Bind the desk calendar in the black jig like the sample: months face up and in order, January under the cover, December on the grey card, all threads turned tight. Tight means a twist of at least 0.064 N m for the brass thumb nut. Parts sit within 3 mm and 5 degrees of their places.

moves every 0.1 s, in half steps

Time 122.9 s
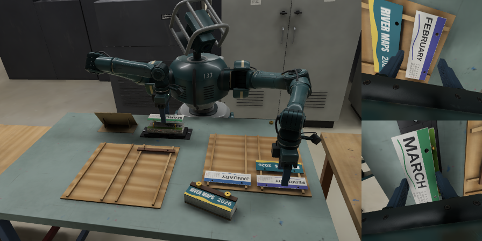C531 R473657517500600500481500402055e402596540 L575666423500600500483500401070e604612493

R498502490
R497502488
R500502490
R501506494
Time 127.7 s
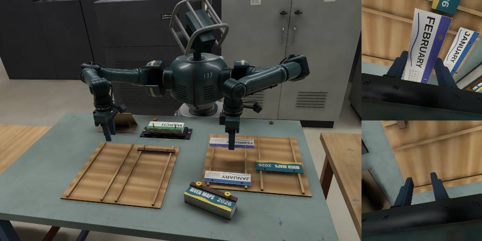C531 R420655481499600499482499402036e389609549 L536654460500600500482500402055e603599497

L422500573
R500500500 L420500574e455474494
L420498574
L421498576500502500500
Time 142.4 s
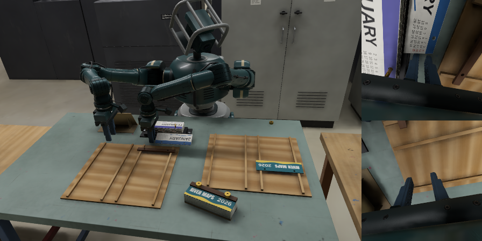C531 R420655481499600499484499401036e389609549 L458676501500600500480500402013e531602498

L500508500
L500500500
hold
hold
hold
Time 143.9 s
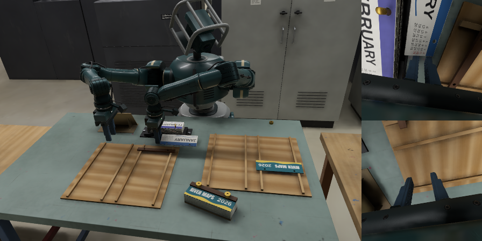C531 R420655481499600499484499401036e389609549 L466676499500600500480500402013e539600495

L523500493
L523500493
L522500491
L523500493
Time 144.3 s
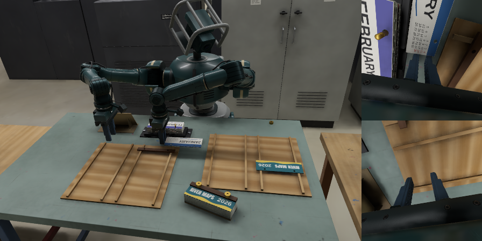C531 R420655481499600499484499401036e389609549 L471676497500600500480500402013e543599493

L521500493
L519498494
L511486495
L506474499500500500537
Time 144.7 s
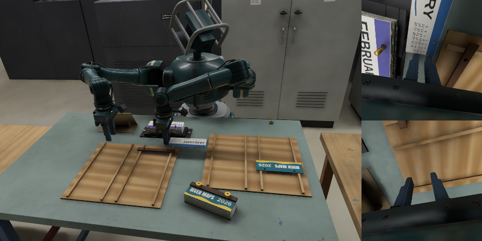C531 R420655481499600499484499401036e389609549 L474674496500600500480500402013e547598492

L512470497
L528472496
L549482491
L567492487e565484495
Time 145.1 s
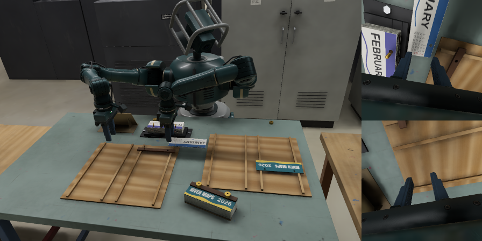C531 R420655481499600499484499401036e389609549 L480669494500600500480500402045e554595492

L573498485e567486497
L569498488500500500520
L555500489
L543500490
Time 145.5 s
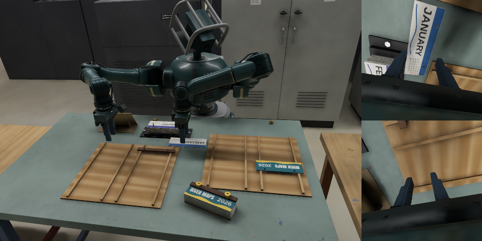C531 R420655481499600499484499401036e389609549 L495668492499600500480500402063e568593492

L535500492
L530500495
L516500498
hold
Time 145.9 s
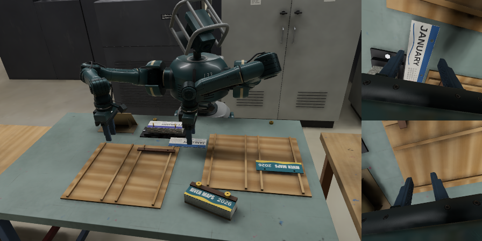C531 R420655481499600499484499401036e389609549 L501668491500600500480500402070e574593492

hold
L500512502
L499524504
L499528504
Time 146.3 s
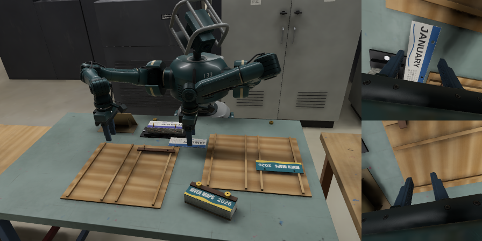C531 R420655481499600499484499401036e389609549 L501671491500600500480500402070e574594491

L500524502
L500514502
hold
hold
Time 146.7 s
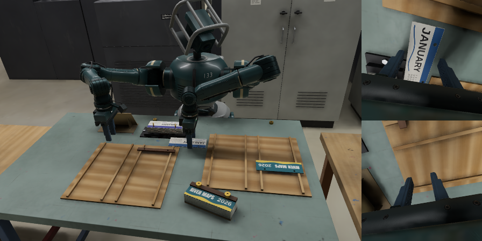C531 R420655481499600499484499401036e389609549 L501674491500600500480500402070e573595490

hold
L500502498
L500506498
L500508500
L500508500
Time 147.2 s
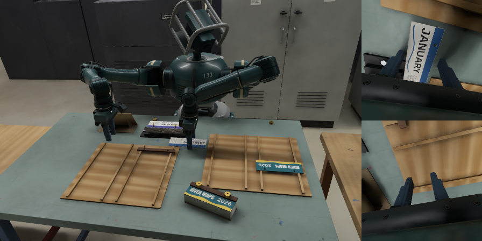C531 R420655481499600499484499401036e389609549 L501675491500600500480500402070e573596490

L500510500
L500510500
L500500500
hold
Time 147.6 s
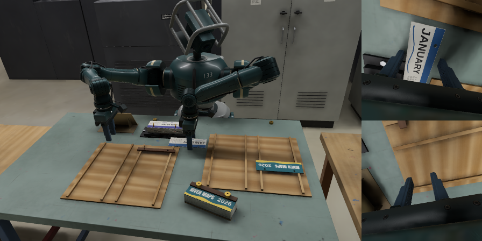C531 R420655481499600499484499401036e389609549 L501676491500600500480500402070e573596490

hold
hold
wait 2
L499500496500498500491
L498500492
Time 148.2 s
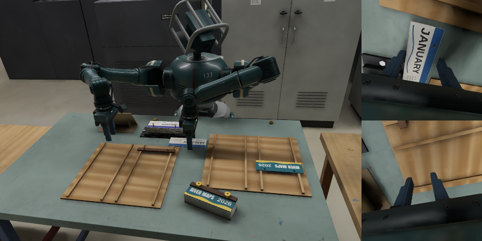C531 R420655481499600499484499401036e389609549 L501676491500600500481500402062e573596490

hold
hold
L500500500500500500488
hold
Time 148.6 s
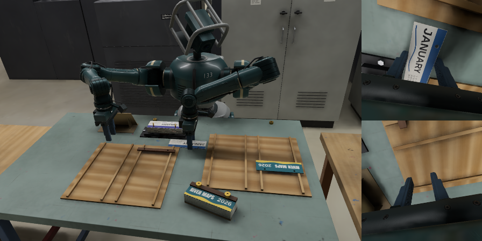C531 R420655481499600499484499401036e389609549 L501676490500600500481500402056e573597490

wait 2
L500500500500500500493
L500500500500500500504
L500498500
L498484500
L495466503
L487446507
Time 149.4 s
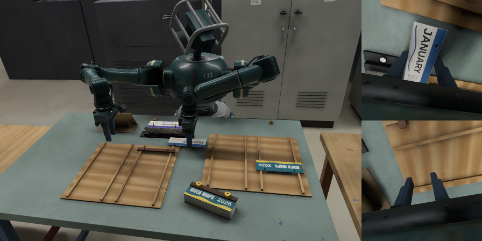C531 R420655481499600499484499401036e389609549 L500672491500600500481500402055e573595491

L476430512
L462422523
L453428535
L443452556e446468525
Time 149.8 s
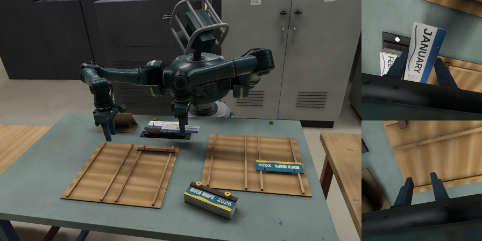C531 R420655481499600499484499401036e389609549 L493657495500600500481500402055e567589494

L440482571
L443498573
L451504563
L460508550
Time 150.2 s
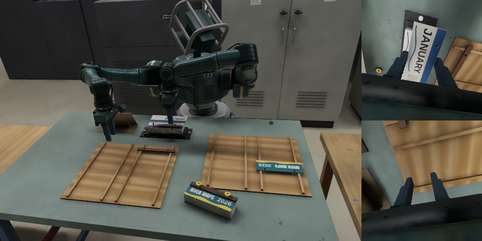C531 R420655481499600499484499401036e389609549 L481655510500600500481500402055e554585499

L466510541
L470510531
L475510524
L485506514
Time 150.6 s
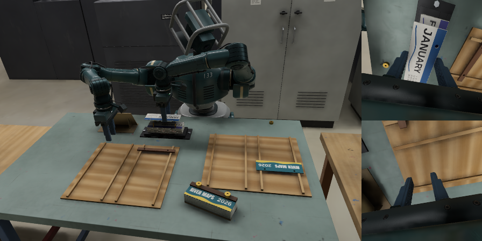C531 R420655481499600499484499401036e389609549 L474657517500600500481500402055e546585501

L495502505
hold
hold
L503500497
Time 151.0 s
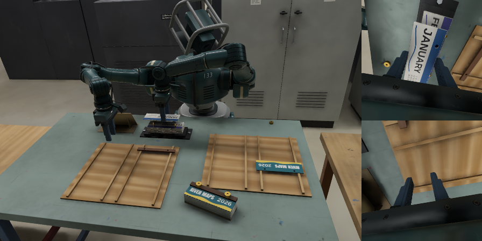C531 R420655481499600499484499401036e389609549 L473657518500600500481500402055e546586501

L505502495
L506502492
L508502492
L508502492
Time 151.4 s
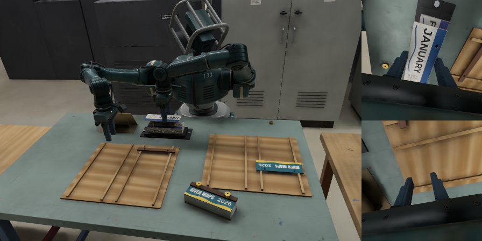C531 R420655481499600499484499401036e389609549 L475657517500600500481500402055e547586501

L506502490
L506504490
L508504492500498500500
L506504492
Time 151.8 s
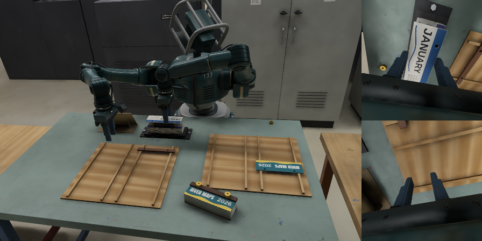C531 R420655481499600499484499401036e389609549 L477658515500600500482500402055e549586500

L505504493
L503506495
L502510498
L500512500
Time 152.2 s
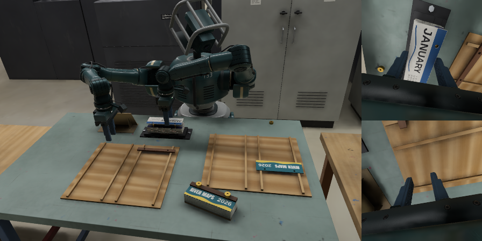C531 R420655481499600499484499401036e389609549 L477660514500600500482500402055e550587499

L500512502
L500510500
L500510500
L500510500
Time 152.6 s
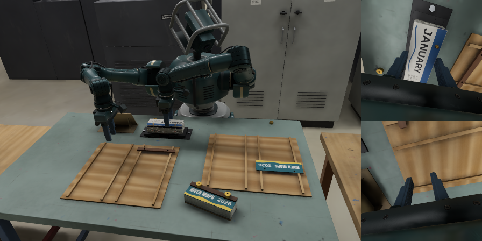C531 R420655481499600499484499401036e389609549 L477662514500600500482500402055e549588499

L500512500e497498503
L500512500
L500510500
L500510500
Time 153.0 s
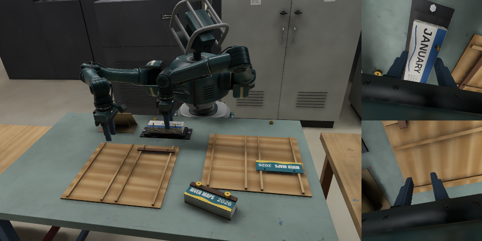C531 R420655481499600499484499401036e389609549 L477664514500600500482500402055e548588499

L500512500
L500500500
hold
hold
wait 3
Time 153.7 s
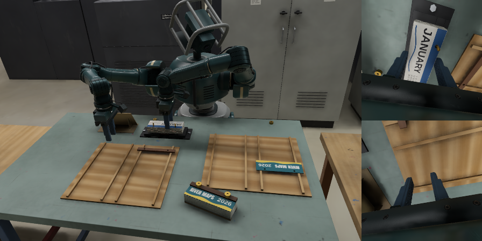C531 R420655481499600499484499401036e389609549 L477664514500600500482500402055e548588499

L500500500500500500515
hold
R500500500500498500500
hold
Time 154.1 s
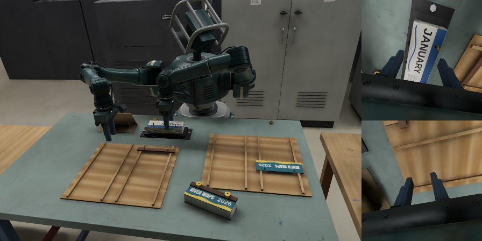C531 R420655481499600499485499401036e389609549 L477664514500600500482500402070e548588499

L500498500
L500484500
L503466497
L519456485
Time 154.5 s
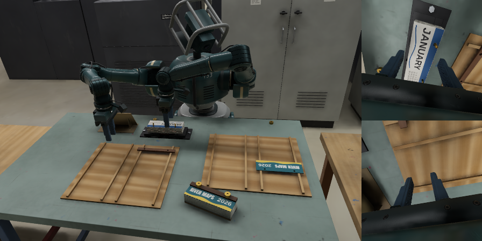C531 R420655481499600499485499401036e389609549 L478659513500600500482500402070e550587499

L541458472
L566474456
L582490444
L588498437e594508489
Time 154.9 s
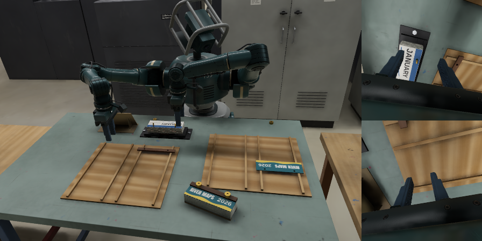C531 R420655481499600499485499401036e389609549 L493654503499600500482500402070e565586497

L589502439e591510494
L587502439e590516498
L587502439
L589500439
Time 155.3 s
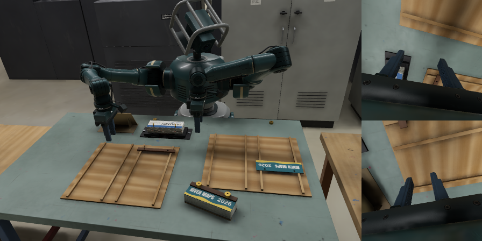C531 R420655481499600499485499401036e389609549 L512655490500600500482500402070e585590496

L589500439
L590502438
L589500439e568522519
L587500439e562520521
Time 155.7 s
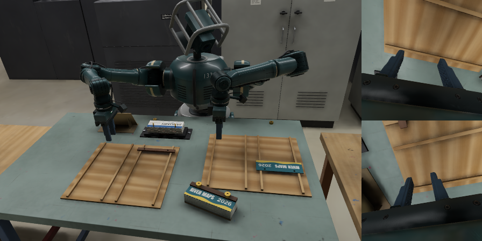C531 R420655481499600499485499401036e389609549 L531655476500600501482500402070e602596499

L587500439e556524520
L590502436e552528519
L587500439e545526518
L587500439e539522518
